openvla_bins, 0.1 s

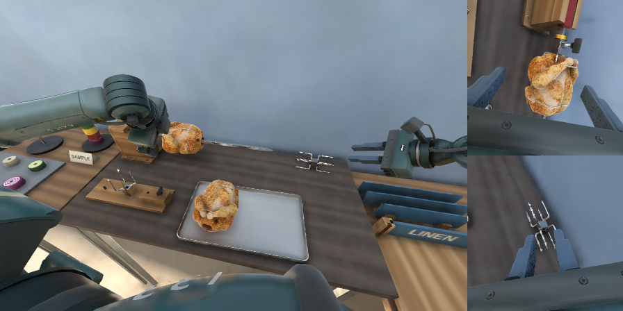R 354 -6 517, -53 0 85, 43 -86 27, 26. L -211 -61 506, -15 17 97, 18 -96 19, 108. Base. Camera 476, 0 -75 -67

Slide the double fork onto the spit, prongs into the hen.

125 133 136 135 133 119 60 126 128 127 128 128 128 251 128 128 128
